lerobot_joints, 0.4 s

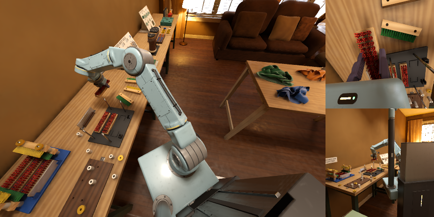R joints -4 52 42 72 -79 82 -106, 673 219 958, 26 -22 -94, -67 -74 -1, 33. Torso joints 488. Camera 4 150 1466, 52 -28 -81, -47 -88 0
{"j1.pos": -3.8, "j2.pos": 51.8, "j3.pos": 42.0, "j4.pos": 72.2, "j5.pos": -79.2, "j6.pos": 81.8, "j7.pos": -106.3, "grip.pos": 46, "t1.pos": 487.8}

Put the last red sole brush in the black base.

{"j1.pos": 1.4, "j2.pos": 39.0, "j3.pos": 48.2, "j4.pos": 94.1, "j5.pos": -75.8, "j6.pos": 77.4, "j7.pos": -95.0, "grip.pos": 0, "t1.pos": 488.0}
